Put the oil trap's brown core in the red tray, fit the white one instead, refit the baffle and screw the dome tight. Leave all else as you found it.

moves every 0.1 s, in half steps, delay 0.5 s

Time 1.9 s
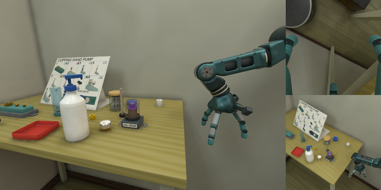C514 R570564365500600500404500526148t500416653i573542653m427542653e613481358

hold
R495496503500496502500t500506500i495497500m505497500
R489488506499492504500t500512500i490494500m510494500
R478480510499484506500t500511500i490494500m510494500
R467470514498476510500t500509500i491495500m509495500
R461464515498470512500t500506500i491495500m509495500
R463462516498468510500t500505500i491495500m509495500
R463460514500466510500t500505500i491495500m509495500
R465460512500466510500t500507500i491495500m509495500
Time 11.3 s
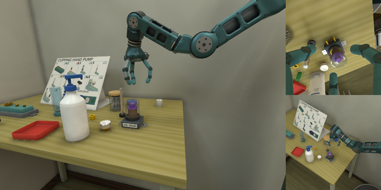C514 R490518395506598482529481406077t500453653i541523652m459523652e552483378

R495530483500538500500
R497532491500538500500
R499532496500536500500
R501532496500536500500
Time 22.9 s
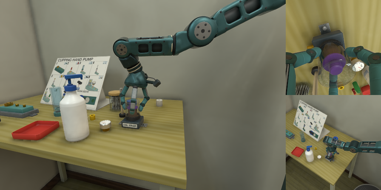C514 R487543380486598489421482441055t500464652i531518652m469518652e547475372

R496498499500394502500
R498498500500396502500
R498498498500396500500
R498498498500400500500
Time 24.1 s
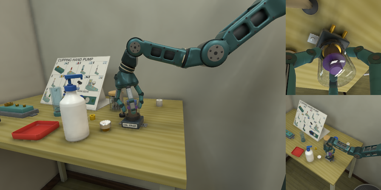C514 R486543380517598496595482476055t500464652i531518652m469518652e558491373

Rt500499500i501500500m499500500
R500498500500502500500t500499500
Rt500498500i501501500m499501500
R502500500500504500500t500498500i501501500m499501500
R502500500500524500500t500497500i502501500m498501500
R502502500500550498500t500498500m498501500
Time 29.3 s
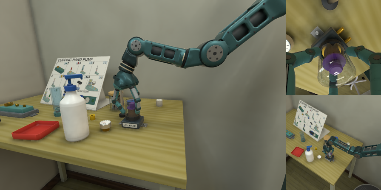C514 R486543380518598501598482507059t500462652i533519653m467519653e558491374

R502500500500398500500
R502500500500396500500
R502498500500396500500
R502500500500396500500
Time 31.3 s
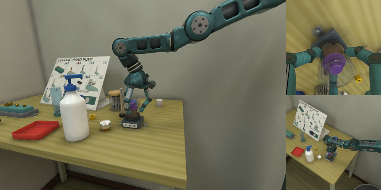C514 R487543380483598496404482476055t500464652i531518652m469518652e544470374

R498500500500396500500
R498500500500396500500
R498500500500396500500
R498500500500396500500
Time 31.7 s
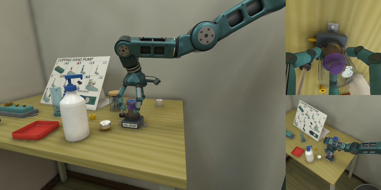C514 R486543380492598483459482411055t500464652i531518652m469518652e550480371

R498500500500396500500i478488491m523488491
R498500498498398500500i477488491m523488491
R500500500498416500500i477489491m523488491
R500500500500438502500i477489491m523488491
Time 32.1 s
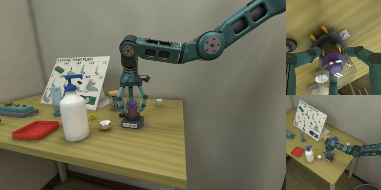C514 R486543380505598483525482405055t500465652i531518652m469518652e554486371

R500500500500466500500i478489491m523488491
R500500502500488500500i477489491m523488491
Ri477489491m523488491
Ri477489491m523488491
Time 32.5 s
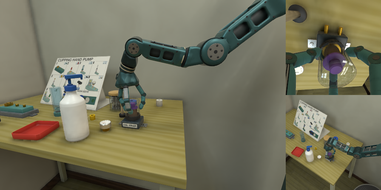C514 R486543380516598491585482450055t500465652i531518652m469518652e557490372

Rt500512496i483491494m518491494
Rt500504499i494497499m506497499
Rt500499500i501500500m499500500
R500500500t500499500
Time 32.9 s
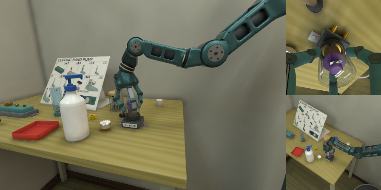C514 R486543380517598496596483478055t500465652i531518652m469518652e558491373

Rt500498500i501501500m499501500
Rt500498500i502501500m499501500
R502500500500506500500t500496500i503502500m498501500
R502500500500526500500t500498500m498501500
R502500500500548498500
R500500500500574498500t500499500
R500500500500594500500
R502500502500604500500
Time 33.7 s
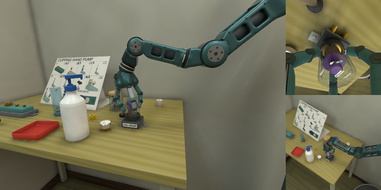C514 R486543380517598496596483477061t500462652i534519652m466520652e559491373

R502500500500606500500
R502500500500604500500
R502500500500604500500
R500500500500604500500
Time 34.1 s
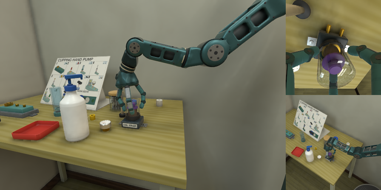C514 R486543380514598489577482438065t500459652i536521652m465520652e557489372

R500500498500604498500
R502500498500604498500
R502500500500604500500
R502500500500604500500
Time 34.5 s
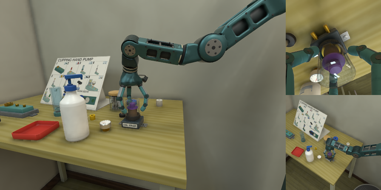C514 R487543380502598482510481402066t500459652i536521652m465520652e553484371

R500498498500604500500
R500498498500604500500
R500500500500604500500
R500500500500604500500
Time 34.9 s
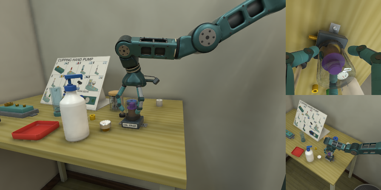C514 R487543379490598485445482419066t500459652i536521652m465520652e548478371

R498500500498604500500
R498500500498604500500
R500500500500606500500
R500502500500606500500
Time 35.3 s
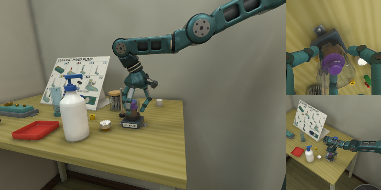C514 R487543379482598497403481482066t500459652i536521652m465520652e545471374

R498502500498604500500
R498500500498604500500
R498500500500604500500
R500500500500604500500
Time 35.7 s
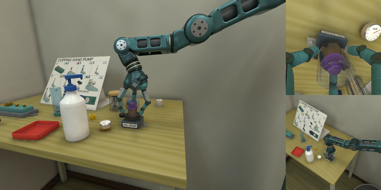C514 R486543379485598510419482556066t500459652i536521652m465520652e545472376

R500500502500604500500m499500500
R500502502500604500500
R500502500500604500500
R500500502500604500500
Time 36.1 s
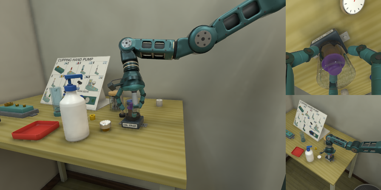C514 R486543379499598518493482598066t500459652i536521652m465520652e552482378

R498500502500600500500
R500500500500584500500
R500500500500562500500
R500500500500534500500
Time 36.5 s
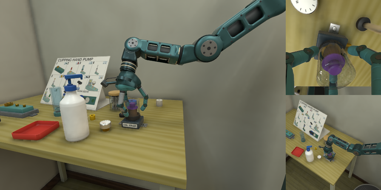C514 R486543380512598513565482573066t500459652i536521652m464521652e557489376

hold
R500500498502502500500
hold
hold
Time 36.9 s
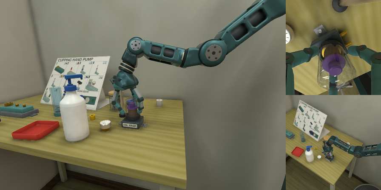C514 R486543380518598502597482516066t500459652i536521652m464521652e558491375

Rt500502500i498499500m502499500
Rt500504500i496498500m504497500
hold
R500500500500498500500t500504500i496498500m504497500
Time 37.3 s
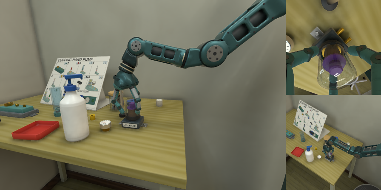C514 R486543380518598501598482506066t500459652i536521652m464521652e559491374

Rt500504500i499499500m501499500
R500500500500496500500t500501501i500500499
R500500500500476500500t500505499i491495498m509495498
R502500500498450500500t500512496i482490494m518490494
R502500498500424500500t500517494i476486491m524486490
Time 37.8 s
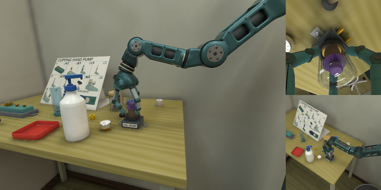C514 R486543380518598501598482506060t500462652i533519652m467519653e559491374

R502500498500406500500t500517494i478487491
R502500498500398500500m522487491
R502500498500396500500
R502500500500396500500
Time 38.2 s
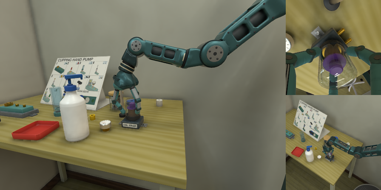C514 R486543380517598504597482519057t500464652i532519652m468518653e558491375

R502500500500396498500
R502498500500396498500
R502500502500396500500
R502500502500394500500
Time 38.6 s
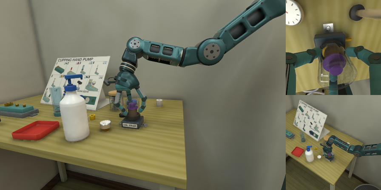C514 R486544379512598513568482571055t500465652i531518652m469518652e557489376

R502498502500396500500
R502500502500396500500
R502500502500396500500
R499500504500396500500
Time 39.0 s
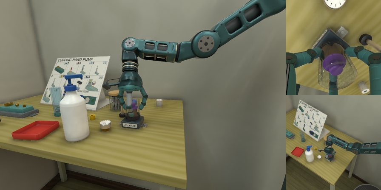C514 R486543379498598518487482598055t500465652i531518652m469518652e550480378

R499500504502396500500
R499498504502394502500
R498500502500396500500
R498500502500396500500
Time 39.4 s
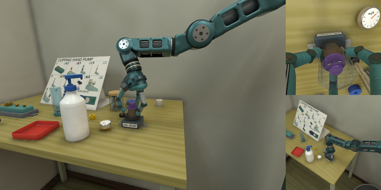C514 R487543379486598510422482560055t500465652i531518652m469518652e546472377

R498500502500394502500
R498500502500396502500
R496500501502396500500
R496500499502396500500
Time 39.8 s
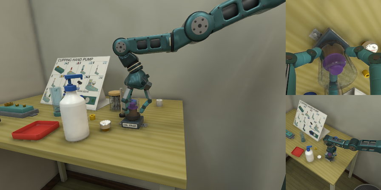C514 R487543380482598497403482486055t500465652i531518652m469518652e545471374

R496500499500396502500
R496500499498394502500
R498500500500396500500
R498500498500396500500
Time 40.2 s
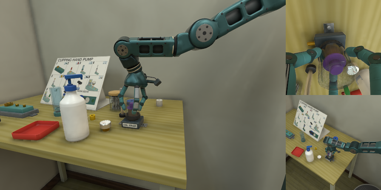C514 R487543380489598485441482421055t500465652i531518652m469518652e549478371

R498500498500396500500
R498496498500396502500
R498494498498398502500
R500492498500416500500
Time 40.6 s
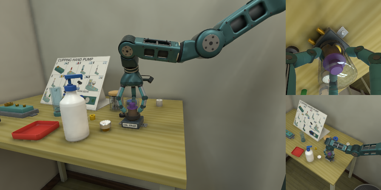C514 R486543380503598482516482403055t500465652i531518652m469518652e554486371

R500490498500438500500
R500490500500466500500
R500490500500488502500
hold
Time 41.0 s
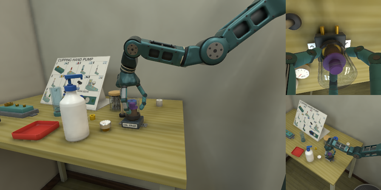C514 R486543380514598490580482443055t500465652i531518652m469518652e558490372

hold
R502498500500500500500
hold
hold
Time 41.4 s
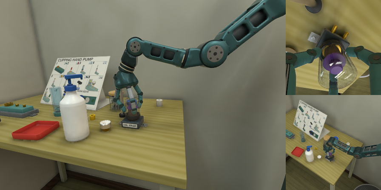C514 R486543380518598496596482477055t500465652i531518652m469518652e558491373

hold
R500500500500500500500
hold
hold
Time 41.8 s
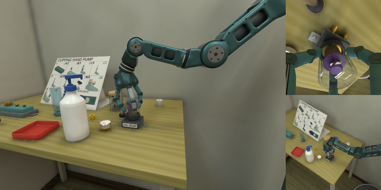C514 R486543380517599496596483478055t500465652i531518652m469518652e559491373

hold
hold
R500500500
hold
hold
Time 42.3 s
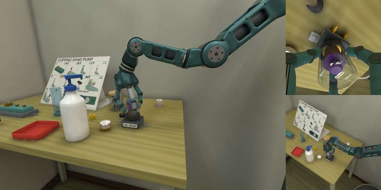C514 R486543380517599496596483478055t500465652i531518652m469518652e559491373

hold
R500494500t500509498i487493497m513493496
R502490500498502498500t500501500i499499500m501499500
Rt500499500i501500500m499500500
R502492500500500500500t500499500i501501500m499501500
Rt500499499i501501499m499501499
R502496500500504500500t500498499i502501499m498501499
R502500500500522500500t500497499
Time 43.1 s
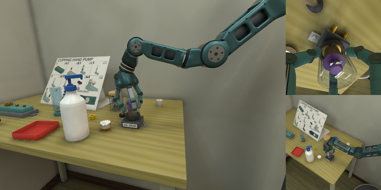C514 R486543380517598496596482477056t500464652i532518653m468518653e558491373

R500502502500544500500m498501500
R500504502500568500500t500499500m498501500
R502504500500586500500t500499501i501501501
R504502501500594500500
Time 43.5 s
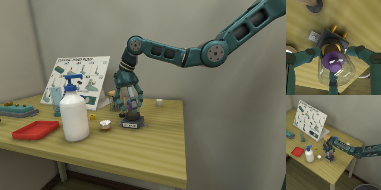C514 R486542380517598496595482476061t500462652i534519652m466519652e558491373

R502500500500594500500t500499501
R502502500500594498500
R500502500500596498500
R500504500500596500500
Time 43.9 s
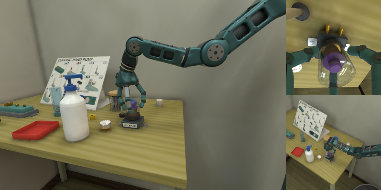C514 R486542380513598488574482435065t500459652i535520652m464521652e557490372

R502502500500594500500
R502502498500594500500
R502502498500590500500
R502500500500576500500
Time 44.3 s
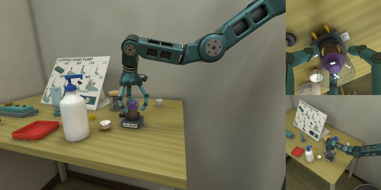C514 R487543380502598482512482402067t500458652i536521653m464521652e553485371

R500500500500556498500
R500500500500532498500
hold
hold
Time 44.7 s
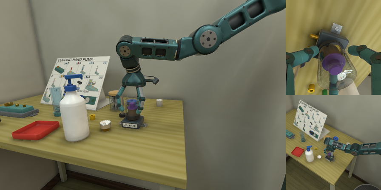C514 R487543380490598485445482418067t500458652i536521653m464521652e549479371

hold
Rt500505500i495497500m504498500
hold
Rt500505500
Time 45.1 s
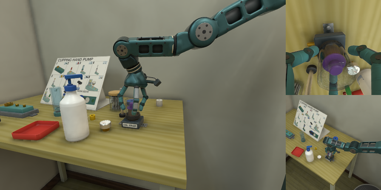C514 R487543380487598489425483436067t500458652i536521653m464521652e547475372

Rt500505500i495497500m504498500
R500500502500498502500t500504499i495497498
R500500502500494502500t500510497i487492496m512493497
R500500502500478500500t500517494i479488491m520488492
R498500502500456500500t500518494i477487490m522487491
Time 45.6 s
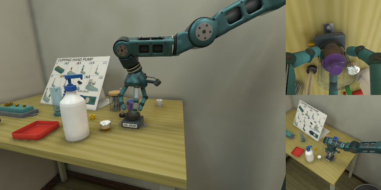C514 R487543380487598489425483436060t500462653i533519653m466519652e547475372

R498500502500432500500
R498500502500414500500i478487491
R496500501500406500500
R496500499500406502500
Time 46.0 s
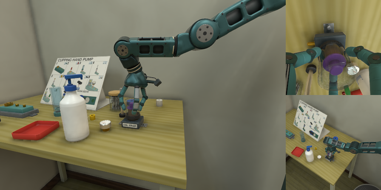C514 R487543380487598487431482430056t500464652i531518652m468518652e547476372

R496500499500406502500
R496500499500406500500
R498500500500404500500
R498498498498404500500
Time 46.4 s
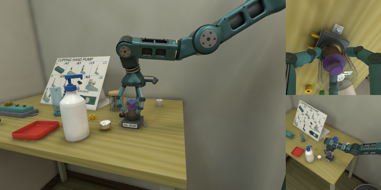C514 R487543380496598483473482405055t500465652i531518652m468518652e550480371

R498496498498406500500
R498494498500410500500
R500492498500424502500
R500490498500442502500
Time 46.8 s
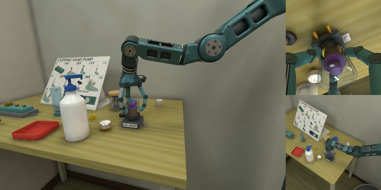C514 R486543380508598484543482411055t500465652i531518652m468518652e554487371

R500490500500468500500
hold
hold
R502498498500500500500
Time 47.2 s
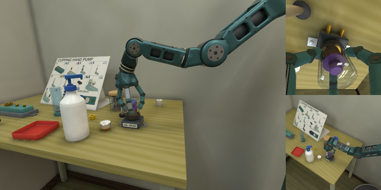C514 R486543380516598493589482459055t500465652i531518652m468518652e558490372

hold
hold
hold
R500500500500500500500
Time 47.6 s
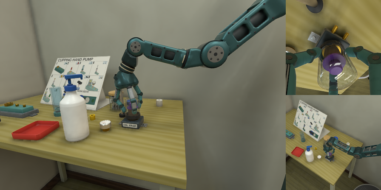C514 R486543380517598496596482478055t500464652i531518652m468518652e559491373

hold
hold
hold
R500498500t500516495i479488492m520488492
R500494500t500508498i490494497m510494497
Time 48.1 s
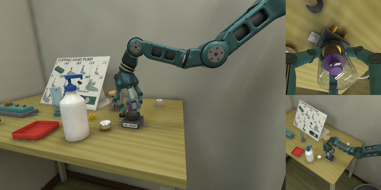C514 R486543380517598496596483478055t500465652i531518652m468518652e559491373

R500490500t500499500i500500501m500500501
Ri501500500m499500500
R502492500498502500500t500499500i501501500m499501500
Rt500498500i501501499m499501499
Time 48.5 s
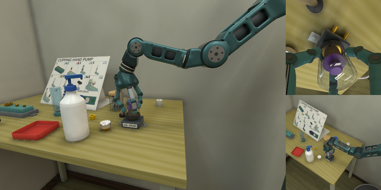C514 R486543380517599496596483478055t500465652i531518652m468518652e559491373

R502498500500504500500t500497499i502501499m498501499
R502500500500522498500i502501499m498501499
R502502500500544498500t500498500i503502500m498501500
R500504500500568500500
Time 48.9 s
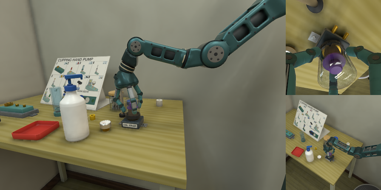C514 R486543380517598496596483478059t500463652i533519653m467519653e559491373

R502504500500586500500t500499501
R502502502500594500500
R502500502500594500500
R502502500500594498500
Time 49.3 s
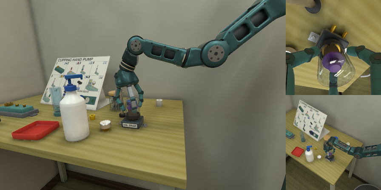C514 R486542380517598493592482466064t500460652i534520652m465520652e558491373

R502502500500594498500
R502502500500594500500
R500502498500594500500
R500502498500594500500
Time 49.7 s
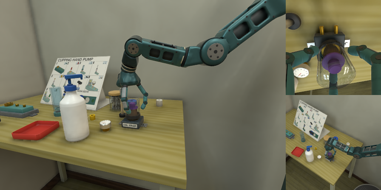C514 R486543380509598484553482417067t500458653i536521652m464521652e556488371

R502500498500592500500
R502500500500578498500
R500500502500556498500
R500500502500530500500
